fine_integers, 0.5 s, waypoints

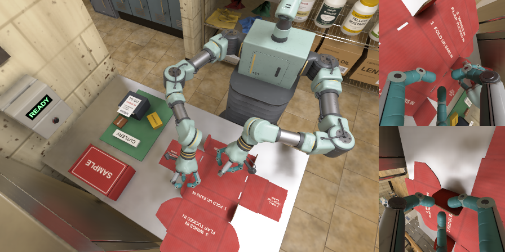R 735 -121 64, 57 12 -82, -76 47 -46, 28, tips 0 -24 133, 18 11 133, -18 10 133. L 619 -1 115, 54 -28 -79, 82 -1 57, 31, tips 0 28 133, 18 -11 131, -18 -11 131. Base. Camera 892 56 985, -40 -27 -88, -46 88 -7
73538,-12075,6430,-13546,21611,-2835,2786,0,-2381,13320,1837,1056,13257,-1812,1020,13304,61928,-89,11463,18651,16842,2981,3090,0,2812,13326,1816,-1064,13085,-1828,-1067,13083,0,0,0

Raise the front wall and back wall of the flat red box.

73150,-12023,4612,-13547,23267,-3366,38,0,-1170,12654,429,225,12317,-340,199,12297,51612,-10291,9176,23195,14495,3802,3173,0,2411,13229,2075,-1164,13228,-2115,-1165,13227,-7,2,1
